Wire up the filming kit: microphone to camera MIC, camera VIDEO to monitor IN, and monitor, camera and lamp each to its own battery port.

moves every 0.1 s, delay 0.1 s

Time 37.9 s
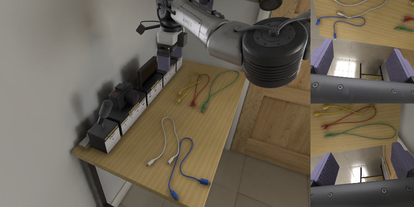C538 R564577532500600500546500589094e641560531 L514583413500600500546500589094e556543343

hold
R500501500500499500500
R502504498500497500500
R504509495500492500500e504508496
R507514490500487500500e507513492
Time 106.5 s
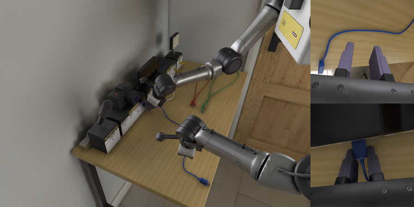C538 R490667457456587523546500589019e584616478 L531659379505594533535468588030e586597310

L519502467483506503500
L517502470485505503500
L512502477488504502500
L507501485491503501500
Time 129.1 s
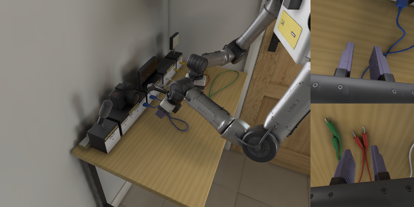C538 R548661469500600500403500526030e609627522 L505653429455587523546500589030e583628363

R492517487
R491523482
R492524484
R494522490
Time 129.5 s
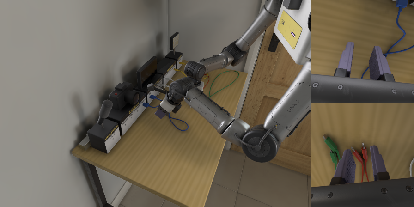C538 R545668464500600500403500526025e607628518 L505653429455587523546500589030e583628363

R497518497
R501512503
R503507506
R502503505
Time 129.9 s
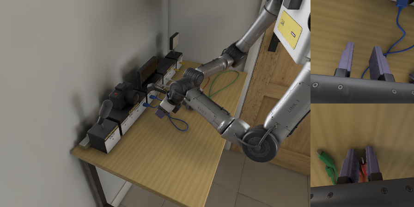C538 R544675463500600500403500526016e607628515 L505653429455587523546500589030e583628363

hold
hold
hold
R500500501500500500484 L500500500500500500493
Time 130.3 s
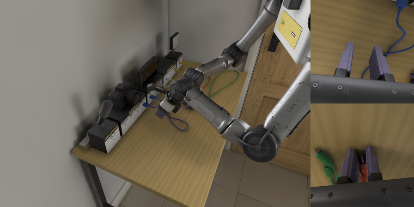C538 R544675464500600500403500526016e608628516 L505653429455587523546500589030e583628363

hold
R500500500
hold
hold
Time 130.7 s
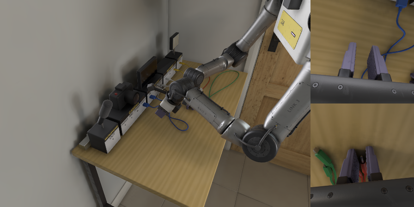C538 R544675464500600500403500526014e608628516 L505653429455587523546500589023e583628363

hold
hold
hold
R500498500 L501500501
R500488500 L503500503502499499500
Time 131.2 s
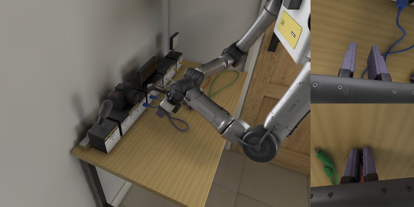C538 R544675464500600500403500526008e608628516 L505653429455587523546500589023e583628363

R499477500500501500500 L505499505504497499500
R496473499496505500500 L506499506505497499500
R493476496493510500500 L507499506505497499500
R490483495490514500500 L507499506505496499500
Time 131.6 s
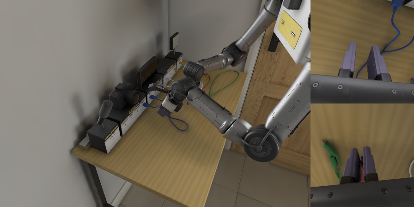C538 R543666464499600496405501531008e607628517 L507653431456586526543495590023e585629364

R488489494488515500500 L507499505504496499500
R488492494488516499500 L507500506504497499500
R488493494488516498500 L507499506505497499500
R488493494488515498500 L506499506505497499500
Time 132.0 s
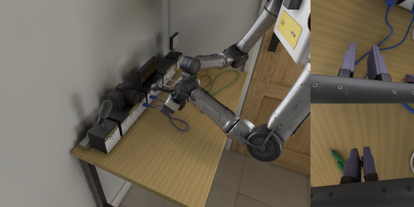C538 R538661461498598480414508551008e608629514 L510653434456585529538488592023e588630365

R488493494488515497500 L506499506505497499500
R488494494488515496500 L507499506505496499500
R489495494487515496500 L507499506504496499500
R489496494487515496500 L507499506504497499500
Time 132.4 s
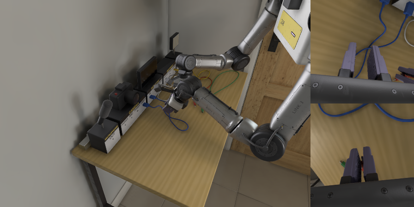C538 R533659459496593463428523566008e608630510 L513652436456583533533481593023e592632367

R488496494488514495500 L506499506505497499500
R487496494487514494500 L506499506505497498500
R488496494487514493500 L506499506505497498500
R489496495487513492500 L507499506505497499500
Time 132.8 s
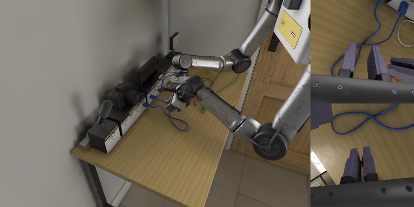C538 R528657456493584447446541573008e609631504 L515652439456582537528474592023e595633369

R489496495488513492500 L507499506504497499500
R488497494487513492500 L507499506504497499500
R488498494487512491500 L506499506505496498500
R488499495487511490500 L507500506505497498500
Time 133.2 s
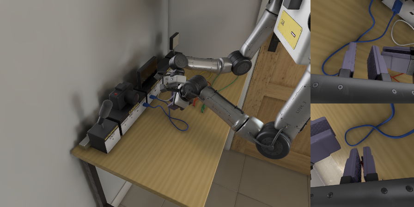C538 R523655454491574433466561572008e607631499 L518651441455580540523467592023e599634371

R488500495487511490500 L507499506505497498500
R488501495487511490500 L506499506505497499500
R488501495487510489500 L506499506504497499500
R489501495488509489500 L507499506504497498500
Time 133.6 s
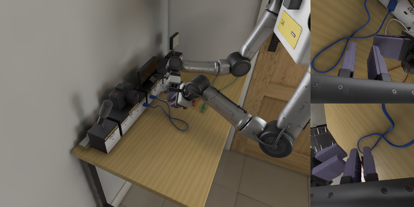C538 R518656452490561421487578562008e605630494 L521651444456578544518460590023e602635373

R490501495489508490500 L506499507505497498500
R492501497491506492500 L506503508505497498500
R494500498493504494500 L505507509504497498500
L502511510
